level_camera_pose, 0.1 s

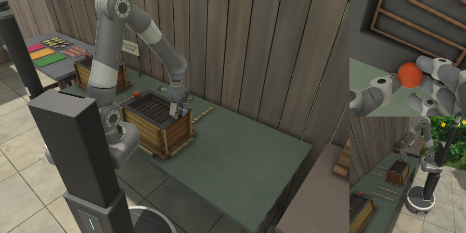R -18 780 1077, 0 100 1, 37 0 93, 22, tips 0 -21 175, 30 20 177, 0 24 179, -30 10 175. Base. Camera 1016, -2 59 80, 100 4 0
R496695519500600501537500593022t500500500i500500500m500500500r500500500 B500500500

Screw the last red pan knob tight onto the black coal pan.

R494695518500600500574500567007t500524489i500487495m500479493r500495498
